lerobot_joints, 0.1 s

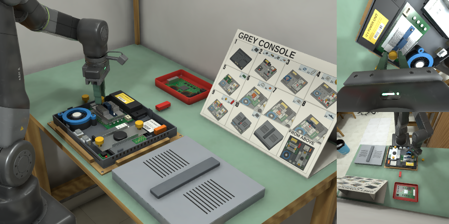R joints -24 21 98 0 62 80, 452 101 56, 0 0 -100, -83 -56 0, 29. Torso joints 300. Base. Camera -286 -892 734, 63 58 -52, 68 -73 0
{"j1.pos": -23.8, "j2.pos": 20.6, "j3.pos": 97.7, "j4.pos": -0.3, "j5.pos": 61.6, "j6.pos": 80.0, "grip.pos": 26, "t1.pos": 299.9, "forward.pos": 0.0, "left.pos": 0.0, "turn_left.pos": 0.0}

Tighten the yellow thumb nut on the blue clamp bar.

{"j1.pos": -23.8, "j2.pos": 20.5, "j3.pos": 97.7, "j4.pos": -0.2, "j5.pos": 61.6, "j6.pos": 53.4, "grip.pos": 26, "t1.pos": 299.9, "forward.pos": -0.1, "left.pos": -0.1, "turn_left.pos": 0.0}
